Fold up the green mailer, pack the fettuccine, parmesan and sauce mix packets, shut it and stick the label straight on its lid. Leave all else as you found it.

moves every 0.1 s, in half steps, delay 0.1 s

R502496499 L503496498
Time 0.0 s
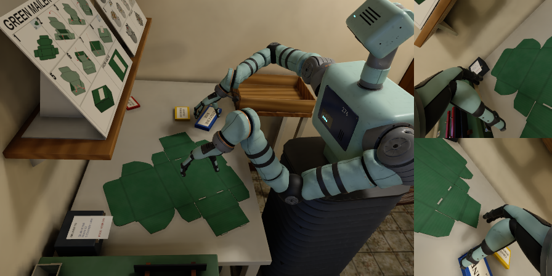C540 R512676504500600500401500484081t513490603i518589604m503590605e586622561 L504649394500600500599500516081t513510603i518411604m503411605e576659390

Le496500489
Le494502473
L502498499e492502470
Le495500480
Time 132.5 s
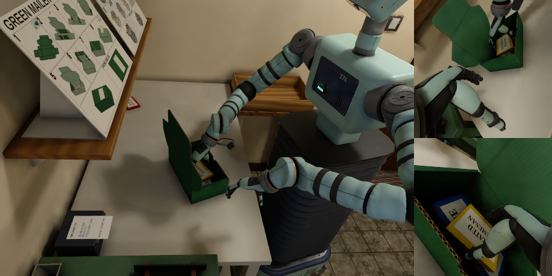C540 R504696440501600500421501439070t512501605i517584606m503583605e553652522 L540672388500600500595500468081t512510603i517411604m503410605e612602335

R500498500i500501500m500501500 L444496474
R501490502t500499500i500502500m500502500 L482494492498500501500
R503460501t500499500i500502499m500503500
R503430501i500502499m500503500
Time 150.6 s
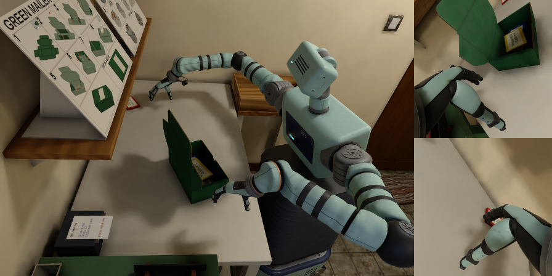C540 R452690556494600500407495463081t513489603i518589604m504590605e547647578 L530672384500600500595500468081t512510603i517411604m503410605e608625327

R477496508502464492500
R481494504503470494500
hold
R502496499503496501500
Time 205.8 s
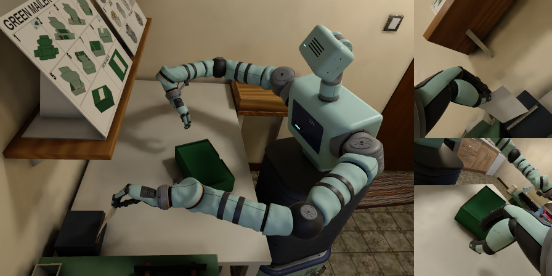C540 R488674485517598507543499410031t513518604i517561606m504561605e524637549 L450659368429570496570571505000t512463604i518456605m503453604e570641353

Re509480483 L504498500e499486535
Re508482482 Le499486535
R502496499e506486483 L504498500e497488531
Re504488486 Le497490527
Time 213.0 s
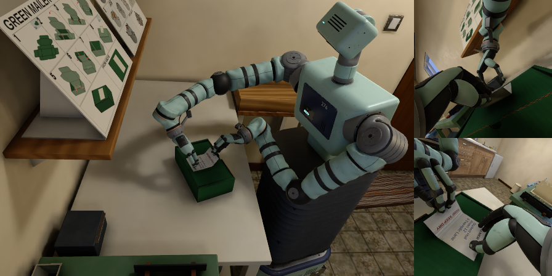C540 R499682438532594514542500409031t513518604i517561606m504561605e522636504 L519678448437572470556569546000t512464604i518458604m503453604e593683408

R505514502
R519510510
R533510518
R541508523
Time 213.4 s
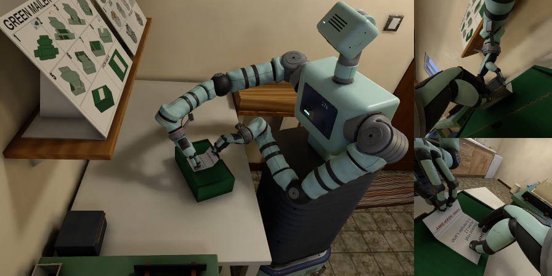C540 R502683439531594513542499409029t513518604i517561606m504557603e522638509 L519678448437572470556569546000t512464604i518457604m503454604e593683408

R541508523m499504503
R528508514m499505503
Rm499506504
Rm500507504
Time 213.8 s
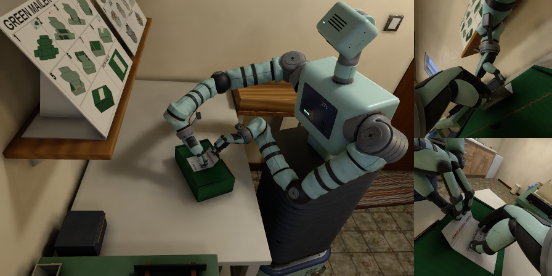C540 R507683441531594513542499409028t512518604i517561606m503557603e522640515 L519678448437572470556569546000t512464604i518457604m503454604e593683408

Rm500508504
Rt501500501m500509505 Lt504490496i499507497
Rm501510505 Lt501497499i499502499m500501500
Rm501511505 Lt500501500i500499500m500499500
Rt500499500m501512505 Lt500501500i500499500m500498500
Rm500513505 Lt500502500i500498500m500498500
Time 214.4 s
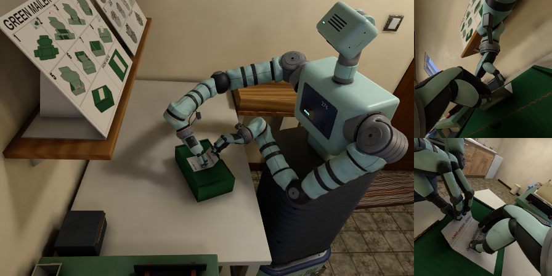C540 R507683441531594513541499409028t513518605i517561606m504557604e522640515 L519678448437572470556569546000t512465604i519456605m503452604e593683408

Rm500514505 Lt500503500i500498500m500497500
Rm500515505 Lt501508500i500494500m500494500
Lt501512500i500491500m500493500
Rm500516505 Lt502512500i500492501m500495501
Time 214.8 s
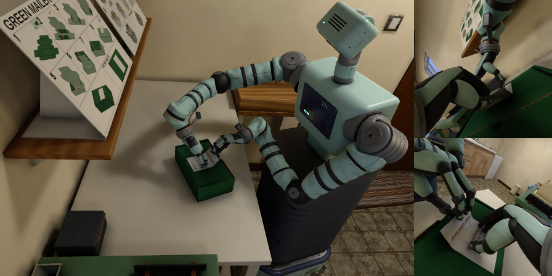C540 R507683441531594512541498409029t513517605i517561606m504558604e522640515 L519678448437572470556569546011t511472604i518450604m503447604e593683408

Rm500517505 Lt502510500m500498501
Lt503506500
Rm500518505 Li499499500
R508510502m500519505 L504496502t504501501
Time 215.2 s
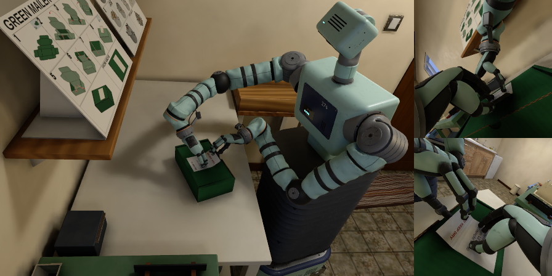C540 R507683441531594512541498409030t513517605i517561606m504558604e522640515 L519678448437572470556569546024t511481604i518446605m503445605e593683408

Rm500520505 L516494507t504500501e499498503
Rm500520504 L530492513t503498501e502500503
Rm500520504 L541490504497506499500t500496500e514510492
L546488492495512496500t499496500
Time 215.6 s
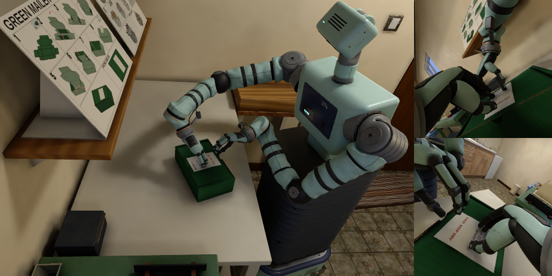C540 R507683442531594512541498409031t513517605i517561606m504560605e522639515 L524677449437571470557569544022t514480605i518445605m503445605e595684407

Rm499519504 L540490477493520492500
L532490463492524491500t499498500
L528490456491526489500
R507512501 L528490456491526489500e503486416
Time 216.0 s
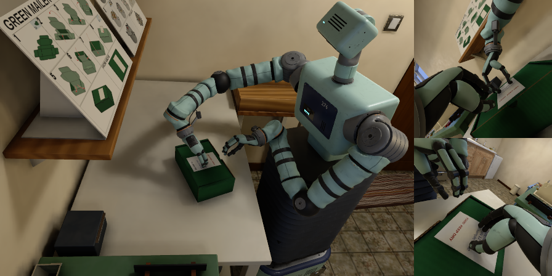C540 R507683442531594512541498409031t513517605i517561606m504561605e522640515 L532675443437574477568567530020t513477605i518445605m503445605e598685393

R517512506 L524490454495520491500e507484423
R529512511m499519504 L519490452500514491500e513488433
R536514514 L508490454503512489500e508486440
R537514516 L495488459503512489500
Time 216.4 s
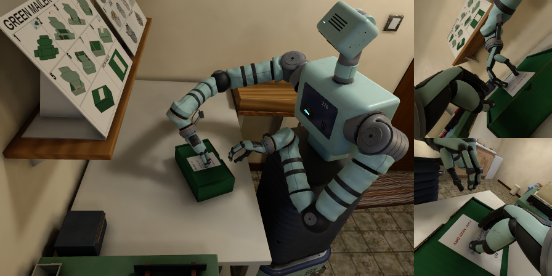C540 R511683443531594512541498409034t513517605i517561606m503568607e523640520 L536674433440579485576562519019t513477605i518445605m503445605e600682378

R535514517m500510502 L479486463501512490500
R532514516m500507502 L467486466501514490500
R532514516 L465488462503512489500
R529514515m500501501 L471488461502510492500e490456446
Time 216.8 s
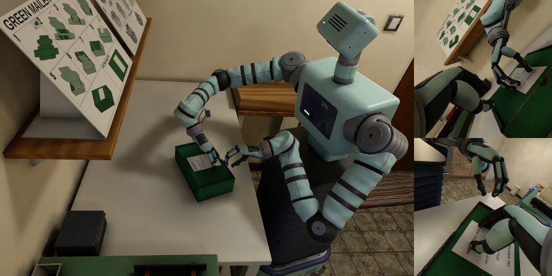C540 R517683445531594511541497409038t513517605i517561606m503575607e524642525 L530672425446584492583555512019t513477605i518445605m503445605e598675366

R521514513m501498501 L484492477502506495500
Rm501495501
R508512507m501492501
Rm501491501
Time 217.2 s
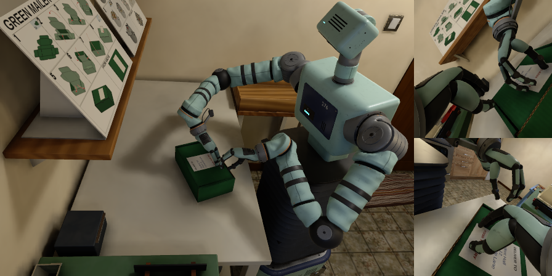C540 R519683446531594511541497409038t513517605i517561606m503575607e524642527 L528671422448585494584553510019t513477605i518445605m503445605e597671362

Rm501489500
Rm501487500 L500498500
Rm501486499
R502508508t500495500i500506500 L500496500t500503500i500497500m500497500
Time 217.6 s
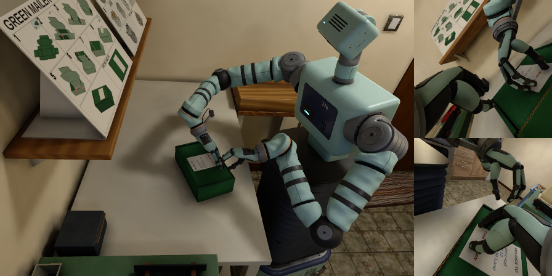C540 R520683446531594512541497409036t513517605i517561606m504570607e524642527 L528671422448585494584553510019t513477605i518445605m503445605e597671362

R500488509t500489500i500511500m500495499 L494496490501504497500t500508500i500492500m500492500
R499466514505500502500t500485500i500516500m499504499 L489496476499508494500t500513500i500487500m500487500
R486456536502504503500t500482500i500517500m499516500 L489494469500508491500t500517500i500483500m500484500
R473462561501508506500t500482499i500514500m499521500 L494492465501508493500t500518500i500482500m500483500
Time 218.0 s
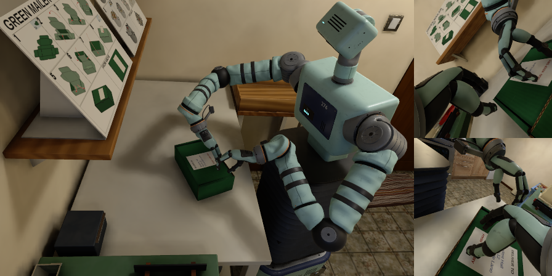C540 R519679448531594513541499409054t513505605i517574606m504569606e524640528 L526671419450587495586550507039t513486605i518435605m503435605e597668358

R466472579500510509500t500487498i500509499m500518499 L498494464501508493500t500519500i500482500m500482500
R461482586499510510500i500506499 L499496466501508493500t500518498i500483498m500482499e514458455
R459486590499510507500i500504499 L501496465501506493500t500516495i500484494m500482496e516458459
R459486590499512507500 L502496462501506493500t500516492i500484491m500483492
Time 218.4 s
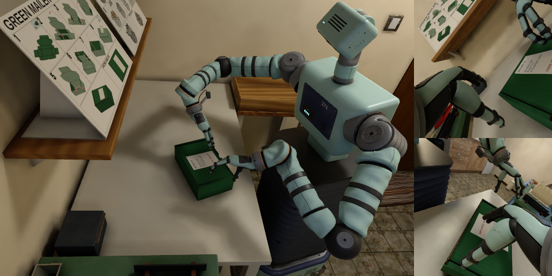C540 R509674468525596510533501406081t512490603i517588605m504589605e528633546 L525670410456590499590544501081t513512603i518409604m503409604e601658347

R458486588500512509500 L503496461500506496500t500516490i500483488m500485491
R460486587500510509500 L504496463500504496500t499515489i500484488m500487490
R461484589499510510500 L507496464500504496500i500492492m500490492
R459484590499510510500 L510496465500506496500i500495495
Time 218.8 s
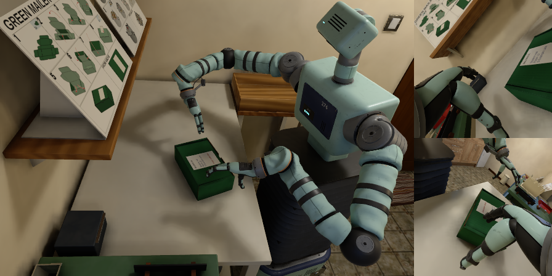C540 R500671488518598507524502403081t512489603i517589604m504590605e534629559 L525670402459591501591541497081t512529591i518392592m503392593e607651340

R460486587500512509500 L510496465500506496500
R463486581500510509500 L511496466500504496500t501501499
R477490550501506506500 L507498480t500500499
L503498494
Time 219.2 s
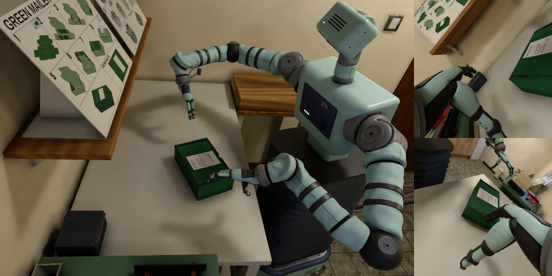C540 R492669504513599505517503402081t512489603i517589604m504590605e539625566 L527670396462592502592538494081t512531589i518390590m503389591e612645335

R500498500 Lt500500499
hold
hold
hold
hold
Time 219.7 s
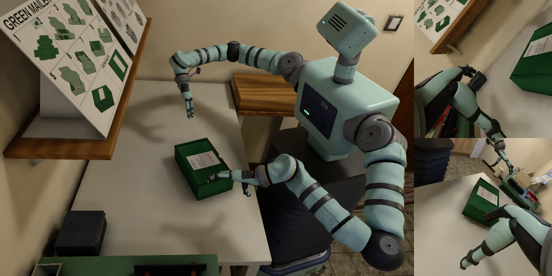C540 R492669504513599506517503402081t512489603i517589604m504590605e539625566 L527670395462592502592538494081t513531589i518390590m503389591e612645335

R503498498
hold
hold
hold
hold
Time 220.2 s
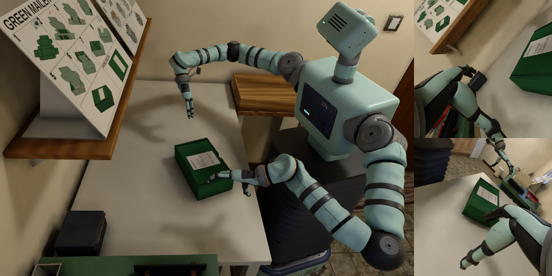C540 R492669504513599506517503402081t512489603i517589604m504590605e539625566 L527670395462592502592538494081t513531589i518390590m503389591e612645335

hold
hold
hold
hold
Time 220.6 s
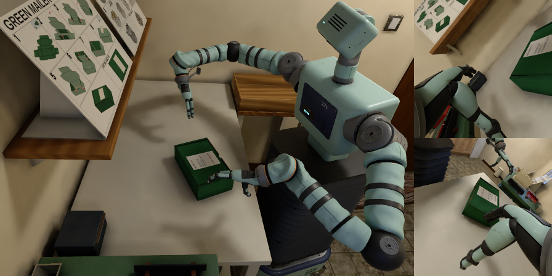C540 R492669504513599506517503402081t512489603i517589604m504590605e539625566 L527670395462592502592538494081t513531589i518390590m503389591e612645335

hold
hold
hold
hold
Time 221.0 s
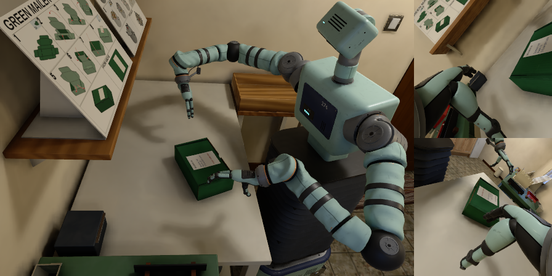C540 R492669504513599506517503402081t512489603i517589604m504590605e539625566 L527670395462592502592538494081t513531589i518390590m503389591e612645335

done
